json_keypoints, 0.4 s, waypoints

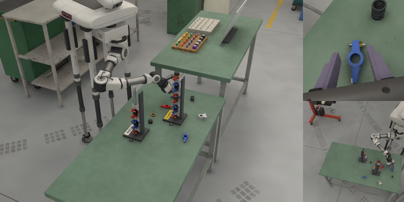R 647 175 44, 30 64 -71, 91 -42 0, 44. Base. Camera 1991 -1237 1354, -61 54 -58, 67 74 -2
{"arm": {"points": [611.1, 98.8, 128.7, 617.9, 189.1, 43.6, 676.3, 161.8, 43.7]}, "base": [0.0, 0.0, 0.000]}

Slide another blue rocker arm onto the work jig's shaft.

{"arm": {"points": [611.7, 103.8, 108.7, 620.0, 194.0, 23.6, 678.0, 165.7, 23.8]}, "base": [-0.1, -0.1, 0.000]}
